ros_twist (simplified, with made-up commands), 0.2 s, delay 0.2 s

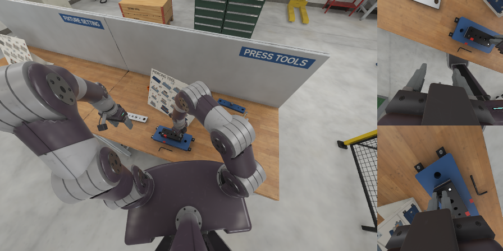R 394 16 91, 0 0 -100, -71 71 0, 12. L 360 296 314, 1 0 -100, -25 -97 -1, 66. Base. Camera 10 -4 863, 50 -5 -86, -9 -100 0

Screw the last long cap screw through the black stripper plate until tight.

right_twist: {linear: {x: -0.002, y: 0.000, z: 0.001}, angular: {x: 0.00, y: 0.00, z: 0.00}}
right_gripper: {position: 0.027}
left_twist: {linear: {x: 0.000, y: 0.000, z: 0.000}, angular: {x: 0.00, y: 0.00, z: 0.00}}
left_gripper: {position: 0.066}
cmd_vel: {linear: {x: 0.000, y: 0.000}, angular: {z: 0.00}}
